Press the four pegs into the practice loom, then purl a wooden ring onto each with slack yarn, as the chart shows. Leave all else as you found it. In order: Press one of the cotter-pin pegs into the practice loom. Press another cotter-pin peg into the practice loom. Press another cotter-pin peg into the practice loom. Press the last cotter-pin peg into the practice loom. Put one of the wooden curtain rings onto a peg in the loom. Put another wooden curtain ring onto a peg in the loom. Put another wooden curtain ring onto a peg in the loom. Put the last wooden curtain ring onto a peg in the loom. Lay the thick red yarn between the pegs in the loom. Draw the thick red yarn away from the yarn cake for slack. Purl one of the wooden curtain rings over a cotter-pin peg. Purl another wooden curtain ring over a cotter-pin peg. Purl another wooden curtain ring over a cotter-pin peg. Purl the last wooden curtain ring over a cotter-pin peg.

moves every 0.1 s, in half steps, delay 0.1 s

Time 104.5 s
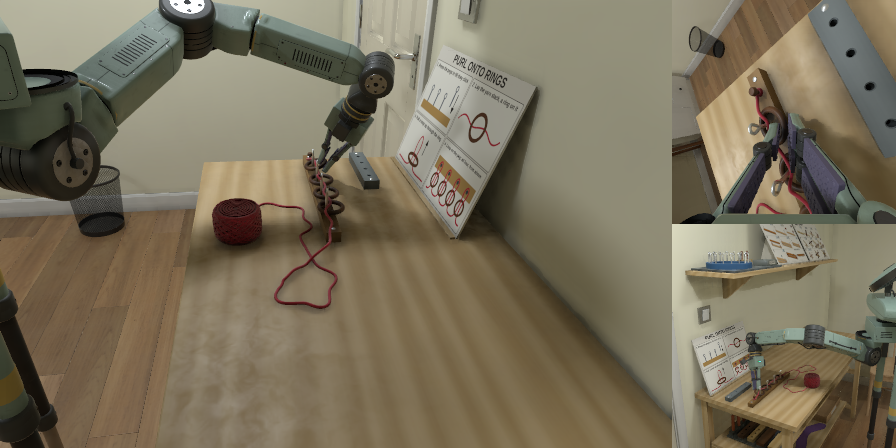C529 R498603511468588534587542474010e429529487

R492484500507500463500e409506531
R490484500507500463500e409516529
R490484500507500463500e409528529
R490484500505500462500e410534525
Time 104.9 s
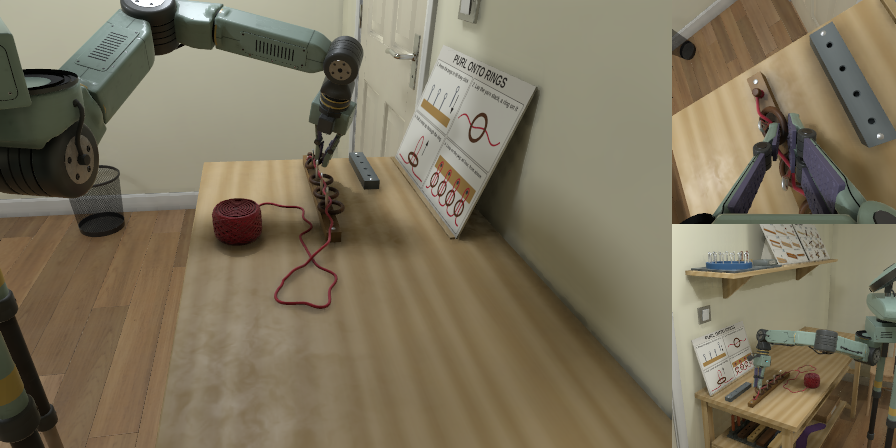C529 R496599511492592539595518475010e411532493

R488484499505500460500e411538521
R487484501505500462500e413532513
R485486501505498462500e412528507
R481490502500496463500e414528501
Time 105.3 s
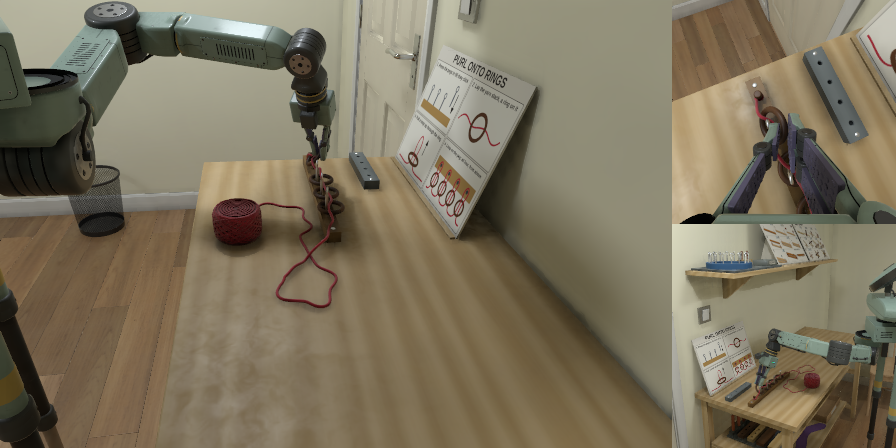C529 R494596511515590542597495476010e397537495

R479494501496492464500
R479496503490490465500
R483498504485490468500
R482500506478492470500
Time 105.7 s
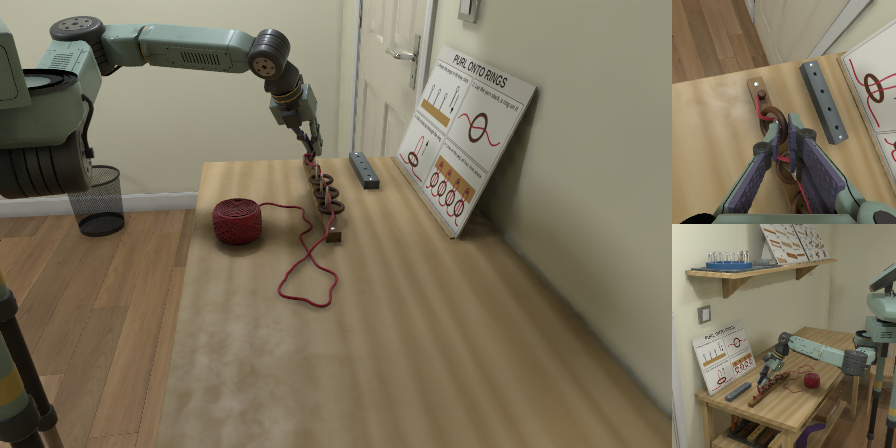C529 R489595512537584539593467483010e377546495

R482502506476492470500
R482504508476492470500
R482506506476494470500
R478508507476494470500
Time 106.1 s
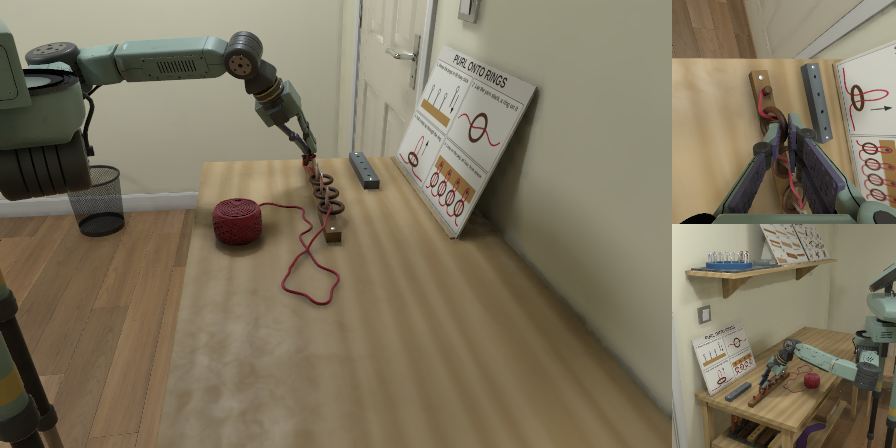C529 R486595513553580527584446495010e364559492

R473510508478496468500
R465512508483498467500
R455520510485500466500
R446524510490500465500
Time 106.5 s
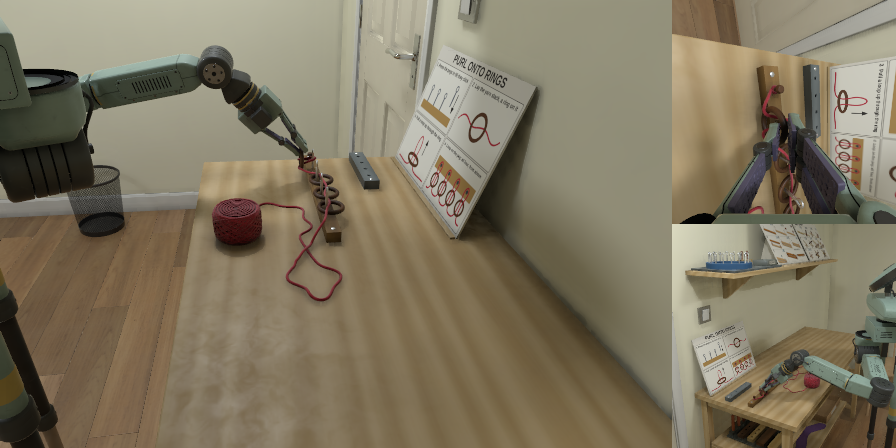C529 R479598515570569518569428505009e350576484

R444526510492502463500
R444528510494502464500
R452526505497500469500
R457526500499500479500
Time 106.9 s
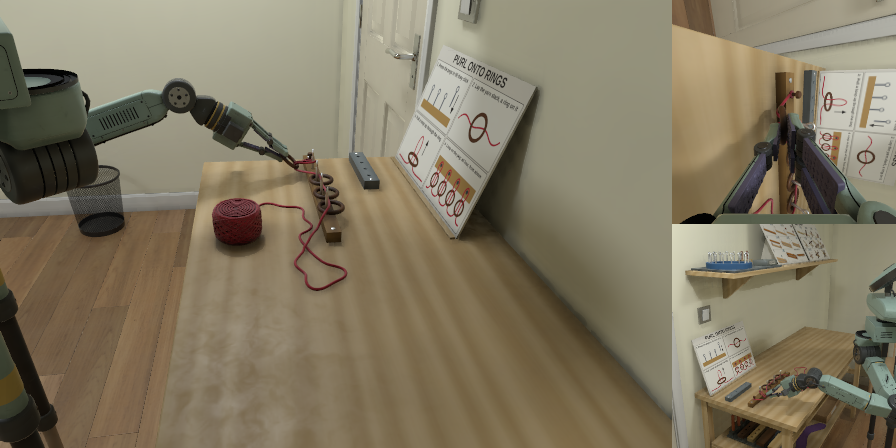C529 R469603516584552515551415508008e340593472

R464526498500500490500
R470528495
R482518496500500500500
hold
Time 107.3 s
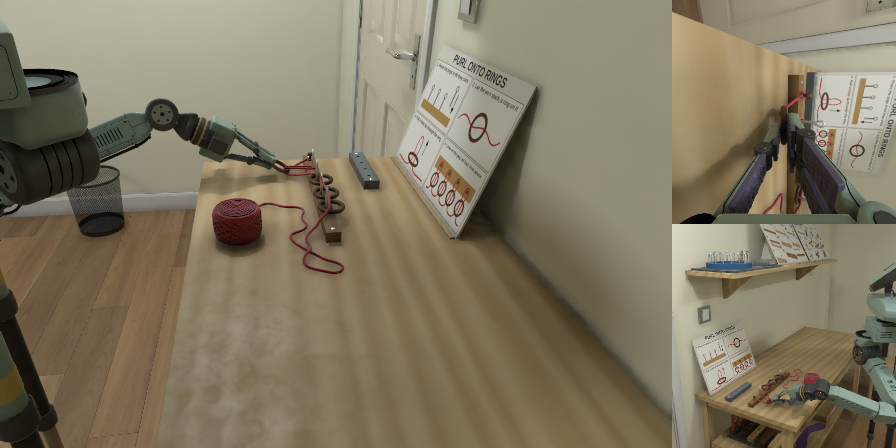C529 R463608516588545515544411508008e336605460

hold
hold
hold
hold
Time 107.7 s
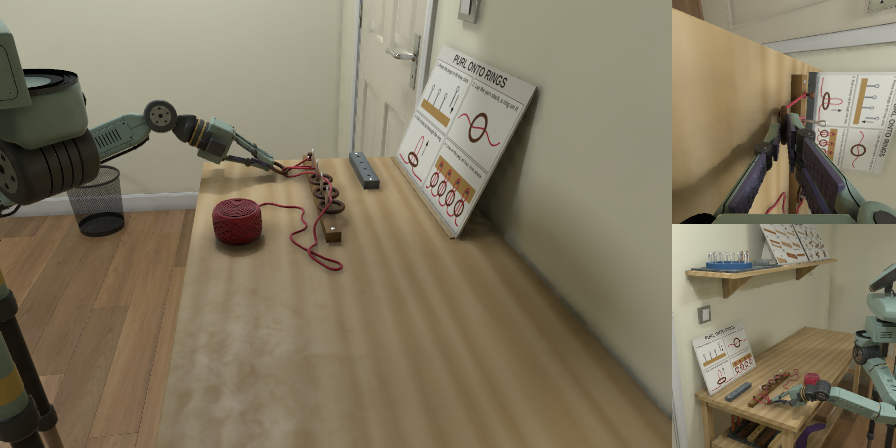C529 R462608516588545515545411508008e335605459

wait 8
R498500500500500500510
R498500500500500500507
hold
hold
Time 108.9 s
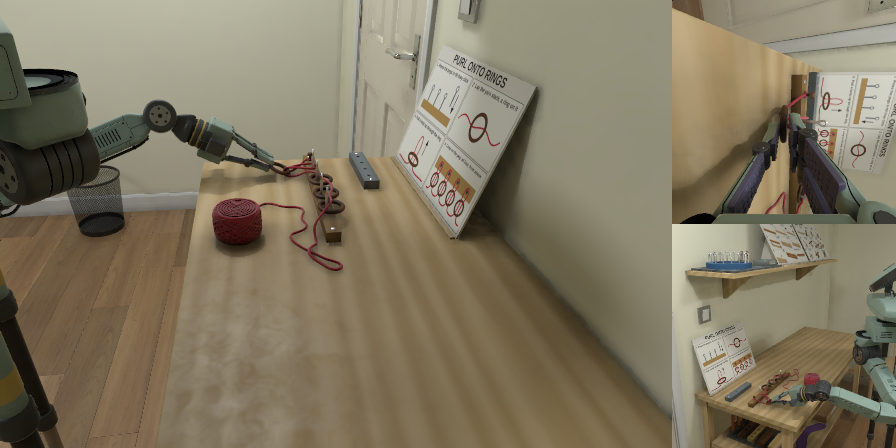C529 R462608516588545515545411508015e335605459

hold
hold
hold
R484496498499500506500
